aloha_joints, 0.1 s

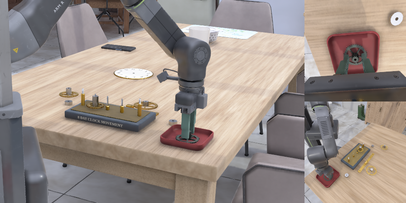R joints 76 54 80 0 45 56, 129 -540 787, 0 0 -100, 75 -66 0, 32. Torso joints 426. Base. Camera -1093 -39 1301, 90 -29 -31, -29 -95 4
[1.318, 0.947, 1.404, -0.003, 0.790, 0.975, 0.29, 0.426, 0.000, 0.000, 0.000]

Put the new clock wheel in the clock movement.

[1.319, 0.938, 1.403, -0.003, 0.800, 0.974, 0.29, 0.426, 0.000, 0.000, 0.000]
